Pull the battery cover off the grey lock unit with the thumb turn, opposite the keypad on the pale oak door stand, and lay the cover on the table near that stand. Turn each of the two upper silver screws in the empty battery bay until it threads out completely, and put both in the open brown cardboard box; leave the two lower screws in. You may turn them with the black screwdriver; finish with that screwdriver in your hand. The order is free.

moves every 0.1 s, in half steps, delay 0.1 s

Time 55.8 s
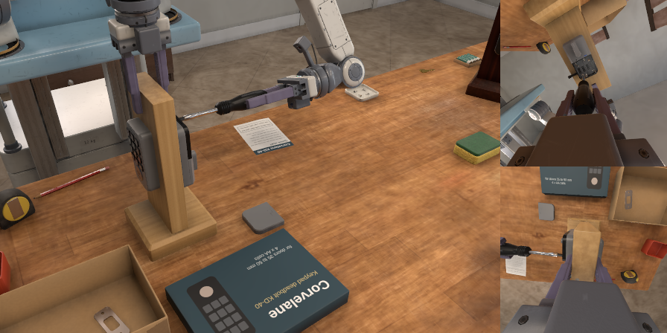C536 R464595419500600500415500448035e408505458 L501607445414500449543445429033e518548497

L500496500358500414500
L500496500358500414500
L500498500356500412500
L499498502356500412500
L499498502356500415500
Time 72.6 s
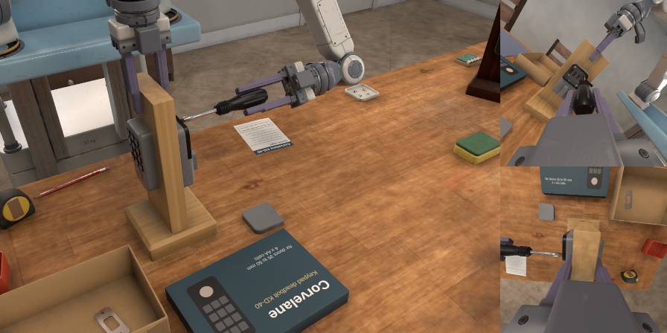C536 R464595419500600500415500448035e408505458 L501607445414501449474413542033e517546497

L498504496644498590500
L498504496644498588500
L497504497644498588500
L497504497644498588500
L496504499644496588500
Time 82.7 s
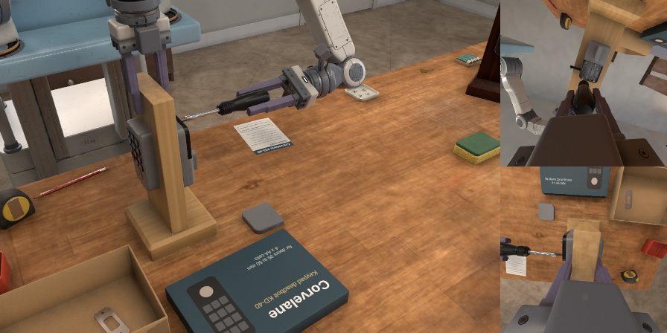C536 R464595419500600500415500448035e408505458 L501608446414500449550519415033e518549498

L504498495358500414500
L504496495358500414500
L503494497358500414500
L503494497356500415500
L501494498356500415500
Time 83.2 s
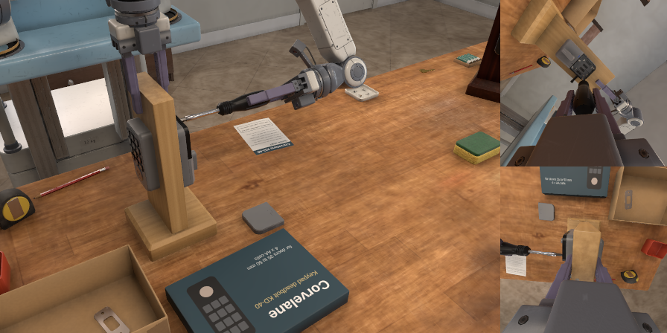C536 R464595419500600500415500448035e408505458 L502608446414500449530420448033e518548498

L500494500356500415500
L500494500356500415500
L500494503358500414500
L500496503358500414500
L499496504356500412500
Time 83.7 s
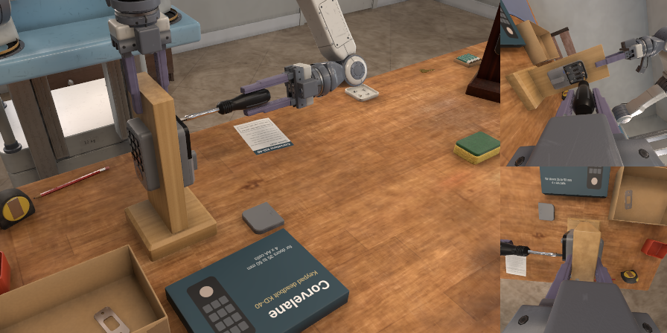C536 R464595419500600500415500448035e408505458 L502606446414500449477411538033e518547498

L497498503355500414500
L496498505356500415500
L496500505364500419500
L494500500399500439500
L490500496448500468500
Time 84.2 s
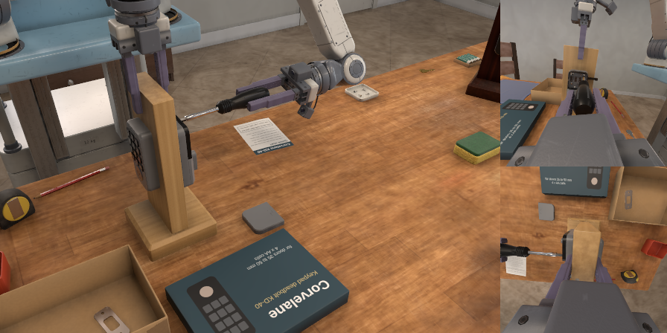C536 R464595419500600500415500448035e408505458 L501606447414500449449499586033e517546498

L491500492516500509500
L495500493574500546500
L498500493613500568500
L499500492633500581500
L499502492641500585500
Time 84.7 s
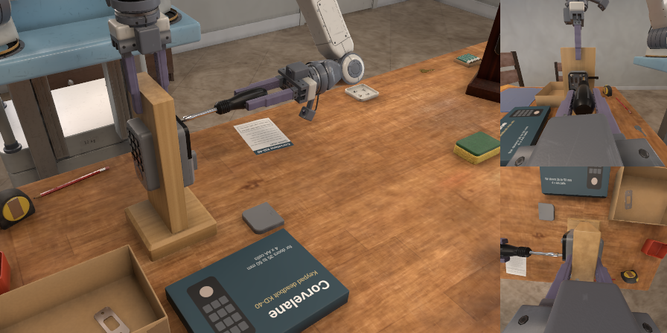C536 R464595419500600500415500448035e408505458 L500606446414500449451472582033e517546498

L499502492644500588500
L498504493644498588500
L500504494644498588500
L498504496644498588500
L498506496645498589500
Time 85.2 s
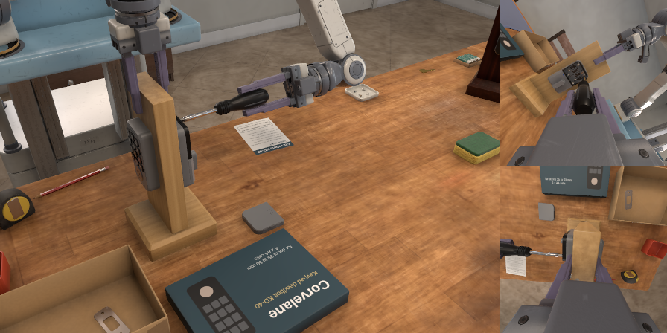C536 R464595419500600500415500448035e408505458 L501607445414501449490402515033e517547497

L497506497645498589500
L497506497645498589500
L496504499645498589500
L496504499645498586500
L494504500645498586500
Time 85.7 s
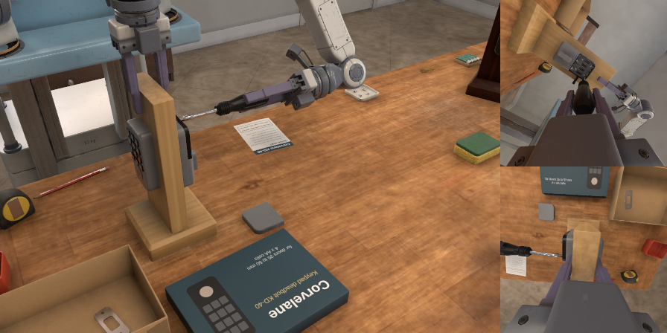C536 R464595419500600500415500448035e408505458 L501608446413500450540441430033e517548497

L494502500645496586500
L494502500647496587500
L494500500647498587500
L494500500647498587500
L494498500645498586500
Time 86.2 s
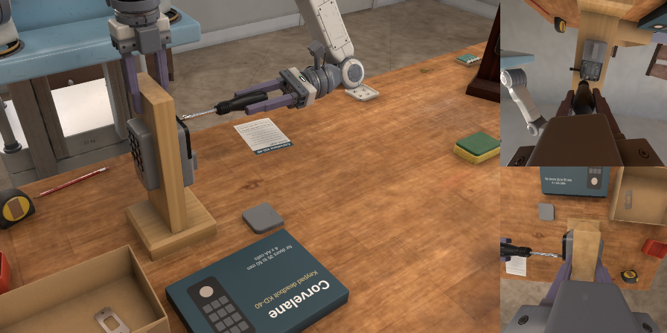C536 R464595419500600500415500448035e408505458 L500608446414500450544546423033e518548497

L496498499645498586500
L496496499645498586500
L497496497647500587500
L497496497648500586500
L497496495647500587500
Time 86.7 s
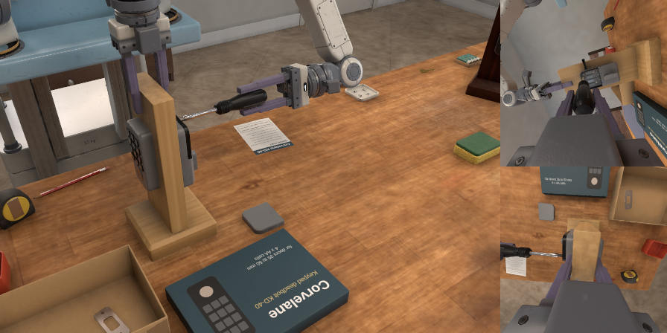C536 R464595419500600500415500448035e408505458 L500607447414499449498600501033e518547498

L497496495639500581500
L497496495604500561500
L497498495562500535500
hold
hold
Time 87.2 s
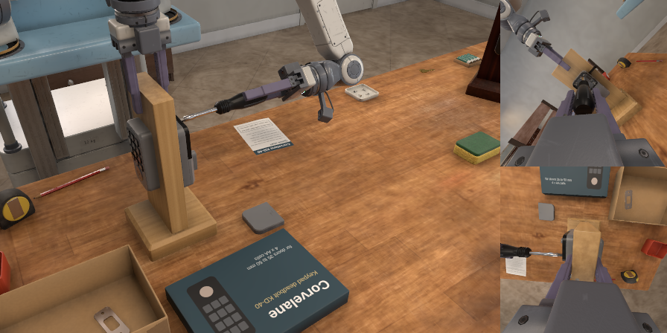C536 R464595419500600500415500448035e408505458 L500606447414500449462566564033e517546498

hold
hold
L502500501
L507502504495500496500
L506502505460500476500
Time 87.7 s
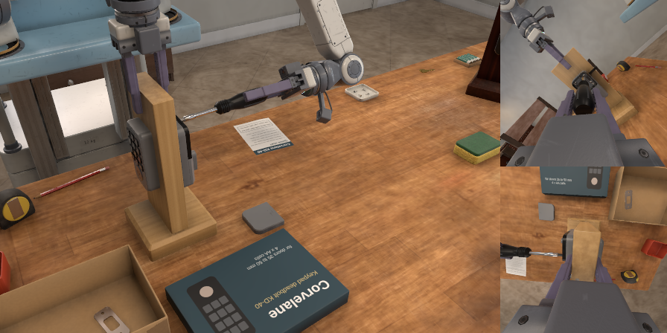C536 R464595419500600500415500448035e408505458 L500606447414500449461564566033e517546498

L506504505418500451500
L502504504383500430500
L502506501367500422500
L500506500359500418500
L501506498358500417500
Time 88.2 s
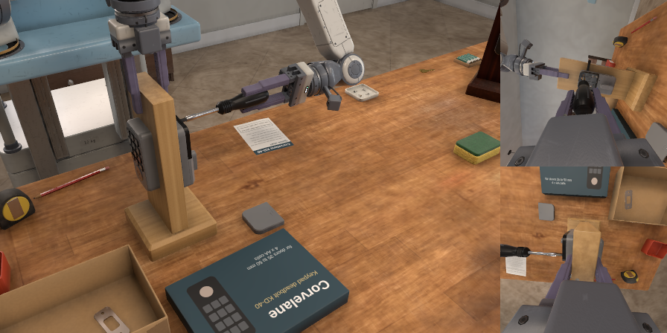C536 R464595419500600500415500448035e408505458 L501607447414500449497600506033e518547498

L503504497358500414500
L503504497358500414500
L504504495358500414500
L504504495356500415500
L502502494356500415500
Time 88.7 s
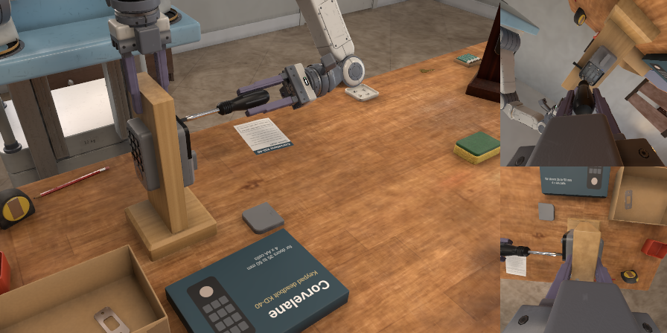C536 R464595419500600500415500448035e408505458 L501608447414500449544550426033e518548498

L502500494356500415500
L502498494358500414500
L504498495358500414500
L504496495356500412500
L503496497356500412500
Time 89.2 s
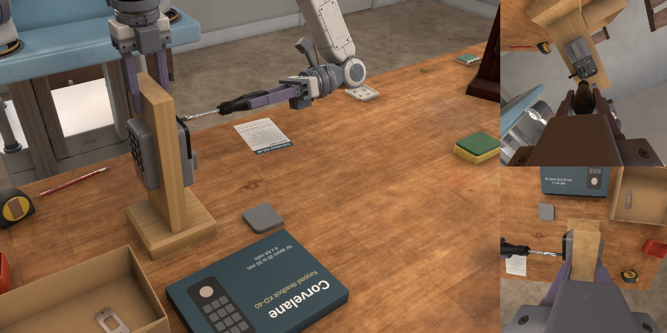C536 R464595419500600500415500448035e408505458 L502608446414500449543445428033e518549498

L503494497358500414500
L501494498358500414500
L500494500358500414500
L500494500356500415500
L499494502356502415500
